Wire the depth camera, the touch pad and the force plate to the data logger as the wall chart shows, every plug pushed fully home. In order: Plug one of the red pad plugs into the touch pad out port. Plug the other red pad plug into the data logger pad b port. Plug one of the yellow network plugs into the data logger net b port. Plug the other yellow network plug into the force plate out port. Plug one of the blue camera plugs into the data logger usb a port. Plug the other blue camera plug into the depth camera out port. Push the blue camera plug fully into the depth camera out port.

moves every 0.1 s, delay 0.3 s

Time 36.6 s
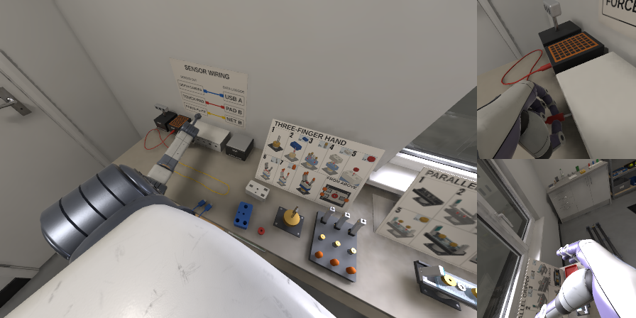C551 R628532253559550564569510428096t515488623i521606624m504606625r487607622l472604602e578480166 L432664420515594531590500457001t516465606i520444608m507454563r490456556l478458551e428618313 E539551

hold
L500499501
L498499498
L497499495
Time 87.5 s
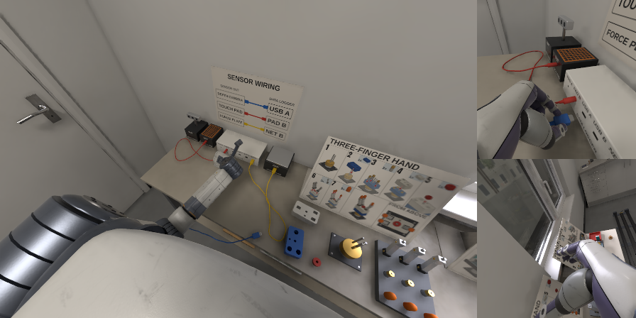C551 R620533282542550576584509447096t515488623i521606624m504606625r487607622l472604602e592480185 L490658387531577556588500452004t515467623i516440625m507455563r490457556l478458550e444633284 E525550

Lm500500499
Lm500500501l500501501
Lr500501501
L501500502
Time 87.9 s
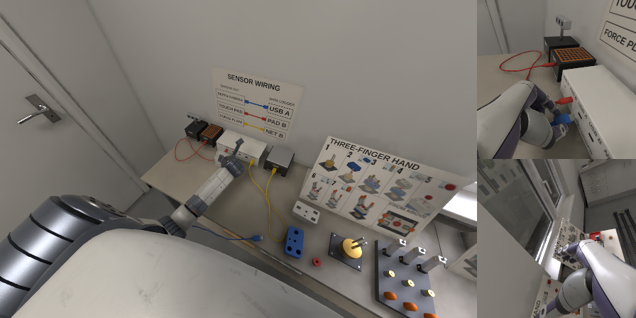C551 R620533282542550576584509447096t515488623i521606624m504606625r487607622l472604602e592480185 L490659388531577556588500452005t517468624i516440625m507454561r490456555l478457550e445633284 E525550

L502500504
L503499506500501501500
L503499506
L503500506
L502500505
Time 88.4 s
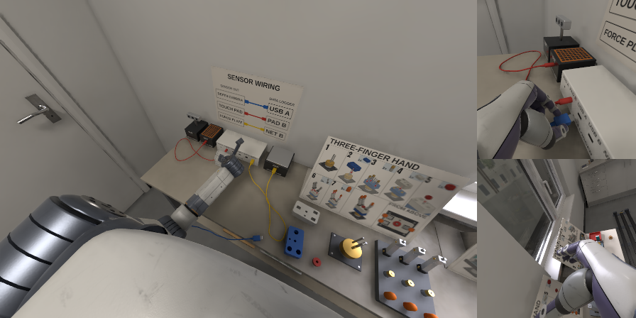C551 R620533282542550576584509447096t515488623i521606624m504606625r487607622l472604602e592480185 L490659388531577556588500452006t517468624i516440625m507454562r489457556l477458551e446633285 E525550

L502500505
L502499504
L502500504
L502500504t502480493i504521492l501500500
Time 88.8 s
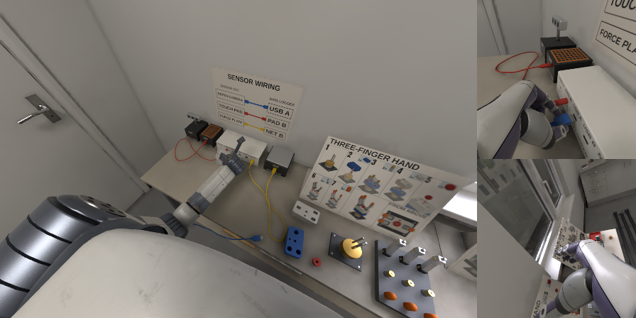C551 R620533282542550576584509447096t515488623i521606624m504606625r487607622l472604602e592480185 L491659391531577556587501451006t517468624i516440625m507454562r489457556l477458551e447632287 E525550

Lt503476491i505525489
Lt504472488i506529486
L502501502t505468486i506532483
Lt506465483i508535480
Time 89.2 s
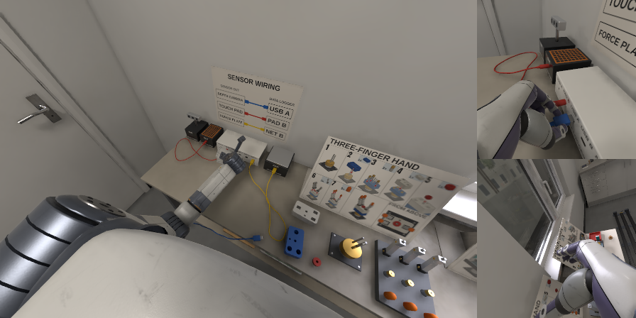C551 R620533282542550576584509447096t515488623i521606624m504606625r487607622l472604602e592480185 L492659392531577556587501451006t515468624i516440625m507454562r489457556l478458551e448632288 E525550

Lt507461480i509538477
Lt507461479
L502500501499499500500e499498505
L502499501499496501500e501497509
